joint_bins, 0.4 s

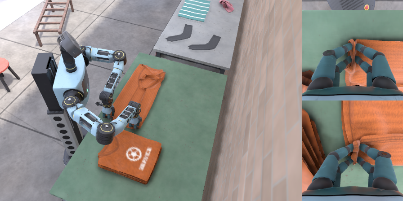R joints 93 51 -110 113 85 -73 -2, 424 -187 18, 0 0 -100, 43 90 0, 6, tips 19 0 131, 19 22 131, -19 15 131, -19 -4 131. L joints 91 -6 -107 109 85 -74 -1, 247 -93 19, 1 0 -100, 43 90 0, 3, tips 18 13 130, 19 -7 131, -19 -6 132, -19 11 132. Torso joints 644. Base. Camera 402 -1081 1366, 9 64 -76, 100 -9 4

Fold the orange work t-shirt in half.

131 129 130 130 130 125 128 0 128 142 115 128 106 110 128 107 109 128 147 106 130 129 131 130 130 126 128 0 128 125 125 128 131 123 128 131 123 128 125 123 128 128 128 128
